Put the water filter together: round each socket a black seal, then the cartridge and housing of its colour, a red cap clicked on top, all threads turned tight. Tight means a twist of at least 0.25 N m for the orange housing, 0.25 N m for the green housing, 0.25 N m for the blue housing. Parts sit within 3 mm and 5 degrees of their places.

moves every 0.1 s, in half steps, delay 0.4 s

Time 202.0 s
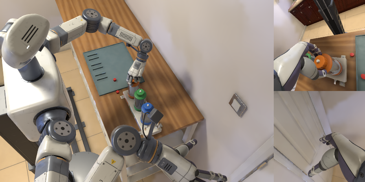C554 R545650300582548532542488410096t515488623i521606624m504606625r487607622l472604602e447664249 L497770464500600501535500594048t515485624i524422625m506421626r490460566l478460559e436697507

L500500500501412498500m500501500
L500500500499428497500e470464513
L500500500499436497500
L498500499500438500500e485478506
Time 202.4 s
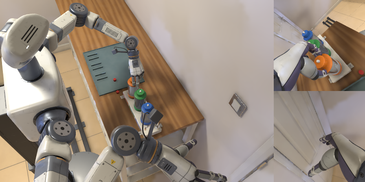C554 R545650300582548532542488410096t515488623i521606624m504606625r487607622l472604602e447664249 L497770464499600501452499588048t515485624i524422625m506421625r490460566l478460559e420693516

L499500497500440500500e480512504
L499500497500438500500e472540503
L500500500500438500500e473556499
L502502501500426500500e475576494
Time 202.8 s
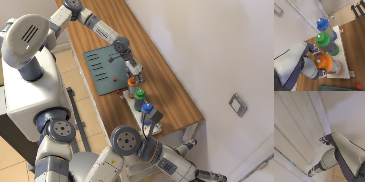C554 R545650300582548532542489410096t515488623i521606624m504606625r487607622l472604602e447664249 L497770464499600500419499559048t515485624i524422625m506422625r490460566l478460559e415687518

L504502501500408500500e490586484
L501500503501396498500
L501500503503402499500
L502500501503424499500
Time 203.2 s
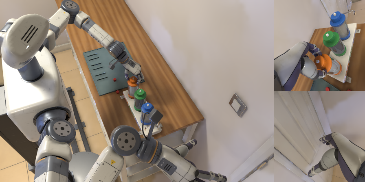C554 R545650300582548532542488410096t515488623i521606624m504606625r487607622l472604602e447664249 L497770464499600500402499518048t515485624i524422625m506422625r490460566l478460559e410697518

L502500501502458501500
hold
hold
L500500500500500500500t500489500i500511500m500511500
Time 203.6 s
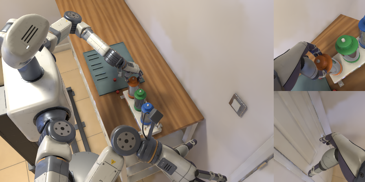C554 R545650300582548532542488410096t515488623i521606624m504606625r487607622l472604602e447664249 L497770464500600500408500460048t515485624i524422625m506422625r490460566l478460559e414710513

Lt501490499i500505500m500505499
Lt500498500i500503500m500503500
Lt501491499i499506499m500505499
Lt502473493i498515497m500514496r500499498l501500498
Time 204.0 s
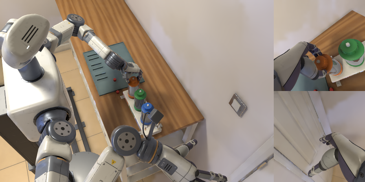C554 R545650300582548532542488410096t515488623i521606624m504606625r487607622l472604602e447664249 L497770464500600500410500457043t515483625i524424626m506425626r490460566l478460559e416711512

Lt505457483i498522493m499521491r500500497
L500502500500514500500t506454479i498523492m499522490r500500497l501500497
L500502500500542500500t506454479i497524492m499522491r500500497
L500502500499570502500t505456480r500500497l500500498
L500502500499594502500t504459483i497522493m500520492r500500497l500500498e465448524
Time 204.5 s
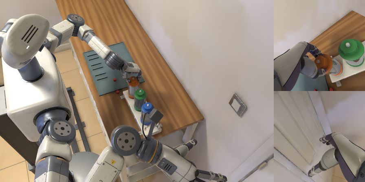C554 R545650300582548532542488410096t515488623i521606624m504606625r487607622l472604602e447664249 L497770464500600500410500457034t515479624i524430625m506430625r490460564l479460558e416711512

L500502500500598500500t503463486i498520494m501518494r500500497l500499498e480438521
L500502500498590499500t502467489i498518495m501516495r500499497l500499498
L500502500498578499500t502472491i498515496m501513496l500499498
L500502500500572500500t501477494i499513497m501511497r500499498l500499498
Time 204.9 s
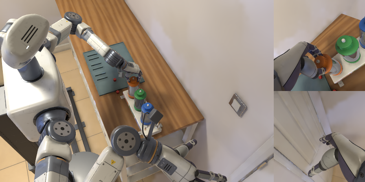C554 R545650300582548532542488410096t515488623i521606624m504606625r487607622l472604602e447664249 L497770464499600500401499488033t515478624i523430625m504430625r490460561l479460555e410705516

L500502500500570500500t501479494i499511497m501510497
L500502500500570500500t501476494i498513497m500511497r499499499l500499499
L498502499500572500500t501473492m500512496e530506491
L498500499500584500500t502468489i498516495m500514495r500499499
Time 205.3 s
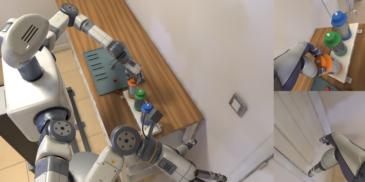C554 R545650300582548532542488410096t515488623i521606624m504606625r487607622l472604602e447664249 L497770464500600500411500545034t515479624i524429625m505430625r490459558l478459552e410696518

L500500500500596500500t502464487i498519494m500516494r500498499
L500500500499604502500t503463486i497520494m500517493e575518470
L500500500500610500500t503462486m499518493
L500500500500612500500t503463487m499518494
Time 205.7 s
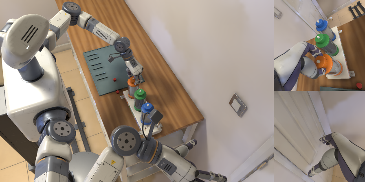C554 R545650300582548532542488410096t515488623i521606624m504606625r487607622l472604602e447664249 L497770464500600500442500582034t515479624i524429625m506430625r490458556l478458551e416696516

L500500500500612500500t503465487i498519495m500517494e588502451
L500500500502612501500t503466488i498518495m500516494
L500500500502612501500t501468489i498517495m500515495
L497500503502602501500t496470490m500513495e564494452
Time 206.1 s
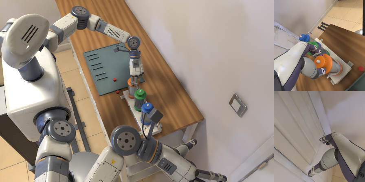C554 R545650300582548532542488410096t515488623i521606624m504606625r487607622l472604602e447664249 L497770464500600500509500600034t515478624i524430625m506430625r490457556l478458551e431700510

L496498505500588500500t490471490m501510496
L496498507502558501500t485472491m502509497
Lt481473492i500517496
Lt479474492
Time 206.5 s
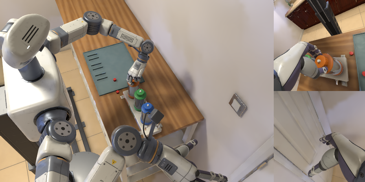C554 R546650300582548532542489410096t515488623i521606624m504606625r487607622l472604602e447664249 L497771463500600500573500568032t525477624i523428626m504433625r490457556l478458551e446700500

Lt479475491i500516496m502510496
Lt480477492i499514496
Lt493487497i499508498m501506498
Lt500499500i499500500m500502500
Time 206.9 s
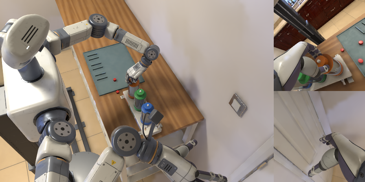C554 R545650300582548532542488410096t515488623i521606624m504606625r487607622l472604602e447664249 L497770464499600500591501542030t528476624i523429625m504432625r490457556l478458551e450699497

Lt501502500i499498500m500499500
Lt500504500i499496500m500497500
Lt497509500i500491500m500492500r500501502l500501501
Lt492508500i500492499m501491499r500502504l500502503
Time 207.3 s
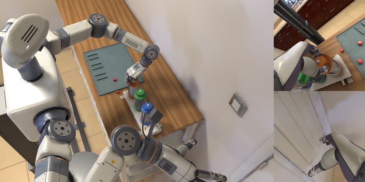C554 R545650300582548532542488410096t515488623i521606624m504606625r487607622l472604602e447664249 L497770464499600500591501542032t528477624i524429626m504431625r490457556l478458551e450699497

Lt491505500i500497499m502494499r500503505l501502506
Lt492501500i500501500m502498500r500501506l500501504
Lt495499500m501501500r500500504l500500502
Lt497499500r500499503l500500502
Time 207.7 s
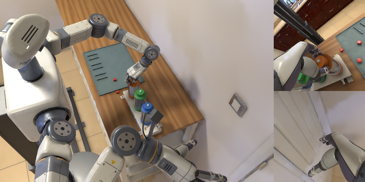C554 R545650300582548532542488410096t515488623i521606624m504606625r487607622l472604602e447664249 L497770464500600500591500541049t523485624i523420625m505422625r490458559l478460553e450699496

Lr500500502
Lt499500500
Lr500501501l501500501
L500498500r500501501
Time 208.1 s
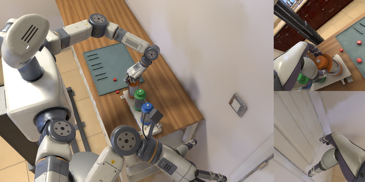C554 R545650300582548532542488410096t515488623i521606624m504606625r487607622l472604602e447664249 L497770464500600500591500541048t516485624i523421625m506422625r490459564l478460557e450699496

L500482500
L497460501t499495500i500505500m500504500l500501501e494476511
L487452515500494500500e479470525
L470456532500486500500i500505500m500504500e460474539
L448472556498476499500t500499500i500501500m500501500e431482557
L433490575498468499500t501491498i500504499m500504499r500500499l501500499e412488564
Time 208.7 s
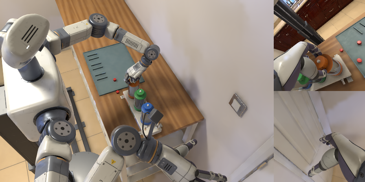C554 R545650300582548532542488410096t515488623i521606624m504606625r487607622l472604602e447664249 L497767464500600500591500541046t515484624i523423625m506423625r490460566l479461559e450697497

L428516577500464500500t500498500i500502500m500502500r500499500l501500500
L434540571500462500500t501491498i500505499m500504499r500499499l500500499
L445566560500462500500t500502501i500500501m500500501r500500501l500500501
L455584548499464502500t500493499i500503500m500503500r500500499l500500499
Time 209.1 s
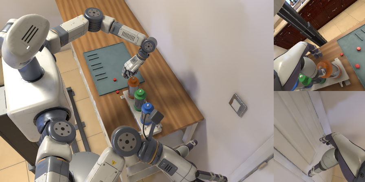C554 R545650300582548532542489410096t515488623i521606624m504606625r487607622l472604602e447664249 L490761471500600500586500551038t515480624i523427625m506426625r490460566l478461559e438693507

L460596544499464502500t499504501i500498500m500499501r500500501l500500501e456528511
L460600544500464500500
L460598544501464498500t500505501
L458596543500464500500
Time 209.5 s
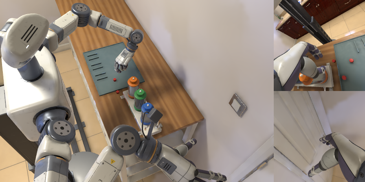C554 R545650300582548532542488410096t515488623i521606624m504606625r487607622l472604602e447664249 L478770485500600500571500571030t515474624i523430625m506429625r490460566l479461559e423697514

L465582537500468500500
L471568530500474500500
L484540518501486498500
L494516506
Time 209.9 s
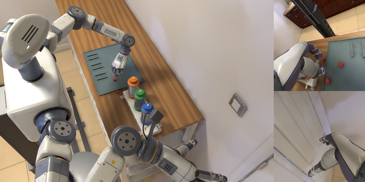C554 R545650300582548532542488410096t515488623i521606624m504606625r487607622l472604602e447664249 L469791494500600500549500587033t515477624i523429625m506429625r490460566l478461560e415704515

hold
L501500498
hold
L501508498
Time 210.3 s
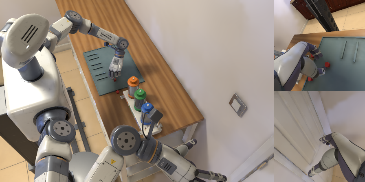C554 R545650300582548532542488410096t515488623i521606624m504606625r487607622l472604602e447664249 L465801499500600500538500593034t515477624i523429625m506429625r490460566l478461560e412707515

L501524498
L501536498
L501536498
L502530501e518514491
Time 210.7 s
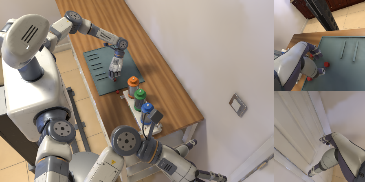C554 R545650300582548532542488410096t515488623i521606624m504606625r487607622l472604602e447664249 L465801498500600500538500593034t515477624i523429625m506429625r490460566l478461560e412708514

L500528500
L500522500502500501500
hold
L500504500
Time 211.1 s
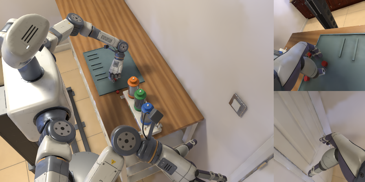C554 R545650300582548532542488410096t515488623i521606624m504606625r487607622l472604602e447664249 L465808498500600500538500593034t515477624i523429625m506429625r490460566l478461560e415711512

hold
Lt500489500i500509500m500511500
Lt500488500i500511500m500512500
Lt500489500i500511500m500511500
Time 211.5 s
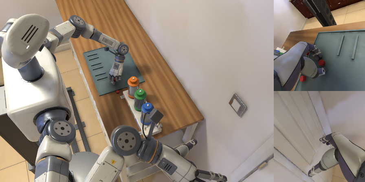C554 R545650300582548532542488410096t515488623i521606624m504606625r487607622l472604602e447664249 L465811498500600500538500593034t515477624i523429625m506429625r490460566l478461560e416713511

Lt500496500i500504500
Lt500498499i500500499m500502499
Lt501493498i500501499m500503498r500500498l500500499
Lt501489496i499504499m500505497r500500497l501500497
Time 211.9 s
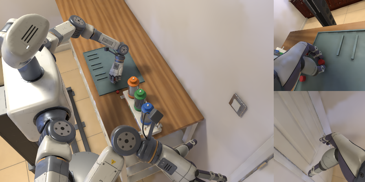C554 R545650300582548532542488410096t515488623i521606624m504606625r487607622l472604602e447664249 L465811498500600500538500593014t515468625i524439626m506439626r490460566l478461560e416713512

Lt501488496
Li499506499m500506498r500500497l501499497
Li499506498r500500497l501499497
Lr500500497
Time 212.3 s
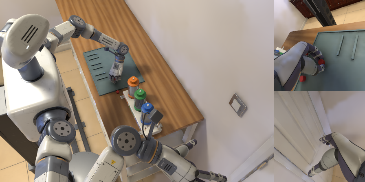C554 R545650300582548532542488410096t515488623i521606624m504606625r487607622l472604602e447664249 L465811498500600500538500593013t516467624i524438625m506440625r490460564l479461558e416713512

Lr500500497l500500498
hold
L502498501r500499497l500500498
L503480499
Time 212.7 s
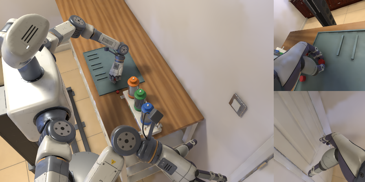C554 R545650300582548532542488410096t515488623i521606624m504606625r487607622l472604602e447664249 L465811498500600500538500593013t516467624i524439625m506440626r490460561l479460555e416713512

L506456496
L516430484r499499498l500499499
L526414471
L533404463e504456514
L537402459t500489497r500499499l500499499e507456511
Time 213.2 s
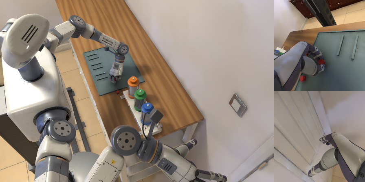C554 R545650300582548532542488410096t515488623i521606624m504606625r487607622l472604602e447664249 L466807498500600501538500593013t516467624i524439625m506440626r491459557l479460552e415711513

L539398458e512458508
L540398456e511464506
L539398458e516466503
L539398458e521464501
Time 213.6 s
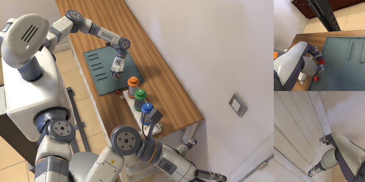C554 R545650300582548532542488410096t515488623i521606624m504606625r487607622l472604602e447664249 L470792493500600501538499593013t516467624i524439625m506440626r490458556l478459551e414703515

L542400457
L543408453
L555440440
L567478430
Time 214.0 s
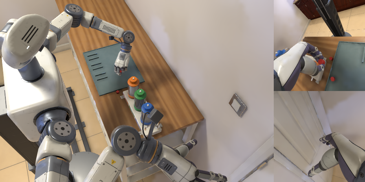C554 R545650300582548532542488410096t515488623i521606624m504606625r487607622l472604602e447664249 L478772484500600501538499593013t515467624i524439625m506440626r490457556l478458551e417695516

L566510429e577510464
L555520442e561510468
L533516464
L513508487
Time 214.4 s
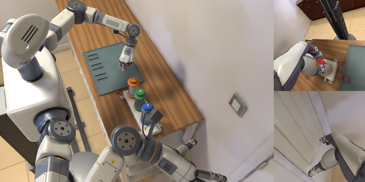C554 R545650300582548532542488410096t515488623i521606624m504606625r487607622l472604602e447664249 L488756474500600501538499593013t515467624i524439625m506440626r490457556l478458551e427693513

hold
hold
hold
L500512500
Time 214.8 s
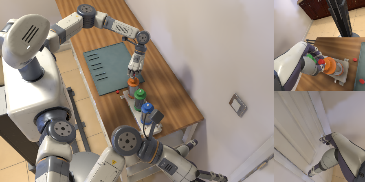C554 R545650300582548532542489410096t515488623i521606624m504606625r487607622l472604602e447664249 L497759464499600501538500593013t515467624i524439625m506440626r490457556l478458551e435694508

L501522503499500502500
L499528502
L499524502
hold
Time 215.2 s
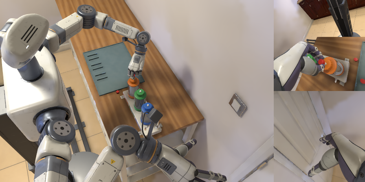C554 R545650300582548532542488410096t515488623i521606624m504606625r487607622l472604602e447664249 L497759464500600500538500593013t515467624i524439625m506440626r490457556l478458551e435694508

L500506500
hold
hold
Lt501495499i500503500m500503499
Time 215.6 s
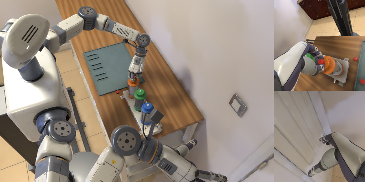C554 R545650300582548532542488410096t515488623i521606624m504606625r487607622l472604602e447664249 L497764464499600500538500593013t515467624i524439625m506440626r490457556l478458551e436697508

Lt500499500i500501500m500500501
Lt500502500i500498500m500498500
Lt500504500i500496500m500496500
Lt500508500i500491500m500490499r500501502l500501501
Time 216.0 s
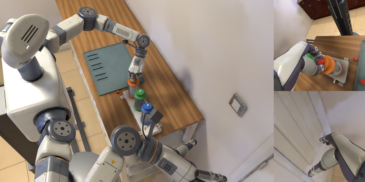C554 R545650300582548532542488410096t515488623i521606624m504606625r487607622l472604602e447664249 L497764464499600500538500593013t515467624i524439625m506440626r490457556l478458551e436697508

Li500493500r500502506l501503503
Li500496500m500495500r500501505l501502505
Lm500499500r500501503
Lr500500502l500500502
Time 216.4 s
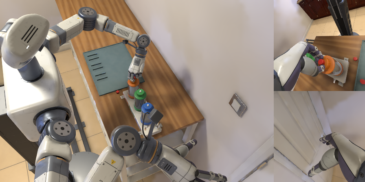C554 R545650300582548532542488410096t515488623i521606624m504606625r487607622l472604602e447664249 L497764464499600500538500593023t515472624i524434625m507435626r490458556l478459551e436697508

Lm500501500r500500502l500500502
Lr500500502
Lr500500502l500500502
Lr500500502
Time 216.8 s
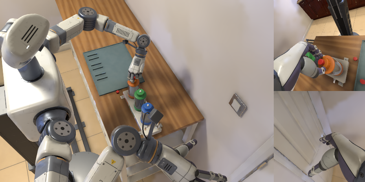C554 R545650300582548532542488410096t515488623i521606624m504606625r487607622l472604602e447664249 L497764464499600500538500593031t515476625i524430625m507430626r490459563l478461557e436697508

Lr500500502l501500502
Lr500500502
L499496502t500501500i500499500m500498500
L499480504
L497460509500502500500
L490456537500508500500e490474511
L482462568500514500500e478476516
L474478592500520500500e473482517
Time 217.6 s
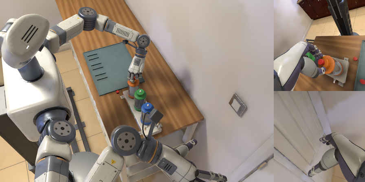C554 R545650300582548532542488410096t515488623i521606624m504606625r487607622l472604602e447664249 L497763465499600500538500593033t515477625i524429625m507429626r490459566l479461559e436696508

L470494604500522500500e474490515
Re496496501 L471518600500524500500e483500507
L476542587500526500500e496512501
L485572552500526500500e514526490
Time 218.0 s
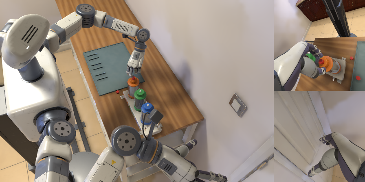C554 R545650300582548532542489410096t515488623i521606624m504606625r487607622l472604602e447664249 L495756473499600500544500590034t515477625i524429625m507428626r490459566l479461559e432692511

L493598521500524500500
L499612502502524501500
L501616498502524501500
L501612498501522498500
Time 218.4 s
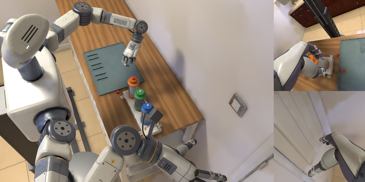C554 R545650300582548532542488410096t515488623i521606624m504606625r487607622l472604602e447663249 L489761492500600500558500581034t515477625i524429625m507428626r490459566l479461559e430694511

L500610500501522498500e535552459
L500594500501520498500e535544459
L500576500500516500500e530536461
L500544500500508500500
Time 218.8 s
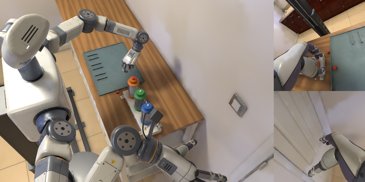C554 R545650300582548532542488410096t515488623i521606624m504606625r487607622l472604602e447663249 L489782493499600500570501571034t515477625i524429625m507428626r490459566l479461559e437705505

hold
hold
hold
hold
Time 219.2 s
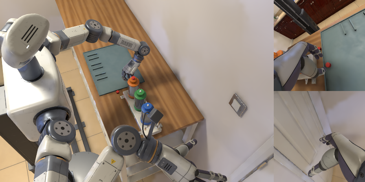C554 R545650300582548532542488410096t515488623i521606624m504606625r487607622l472604602e447663249 L489800493500600499579501562034t515477625i524429625m507428626r490459566l479461559e443712498

hold
L501514498500508500500
L499528497500514500500
L499536497500514500500
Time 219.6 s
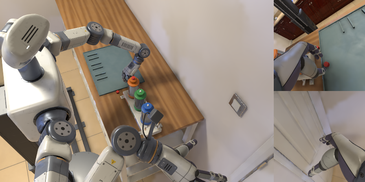C554 R545650300582548532542488410096t515488623i521606624m504606625r487607622l472604602e447663249 L489801493500600500579500562034t515477625i524429625m507428626r490459566l479461559e443712498

L500536500500510500500
L501534498
L500530500
L500518500
